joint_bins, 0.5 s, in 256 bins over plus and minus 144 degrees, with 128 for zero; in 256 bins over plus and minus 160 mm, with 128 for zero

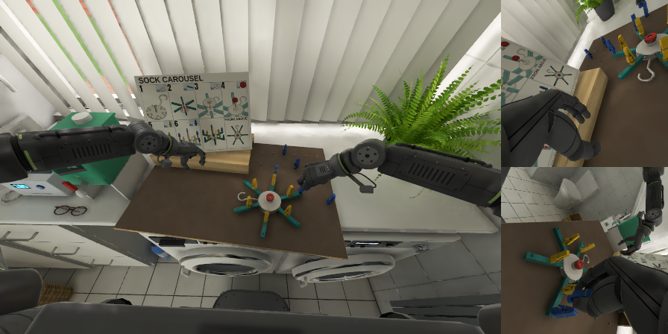R joints 85 65 -98 115 106 -46 -65, 452 -175 124, 27 3 -96, -14 99 -1, 6, tips 13 30 105, 21 49 105, 5 49 105, -8 35 47, -18 35 42. L joints 103 60 -121 105 93 -33 -3, 524 220 124, 0 0 -100, -71 70 0, 36, tips 12 -15 104, 20 -63 105, 6 -64 105, -8 -34 55, -18 -33 50. Torso joints 807. Base. Head 2 49. Camera 131 3 583, 65 3 -76, 4 -100 0

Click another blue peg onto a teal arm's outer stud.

123 125 126 130 130 121 107 0 128 128 128 128 128 128 128 128 128 128 128 128 128 128 128 128 128 128 128 128 128 128 112 128 128 128 128 128 128 128 128 128 128 128 128 128 128 128 128 128 128 128 128 128
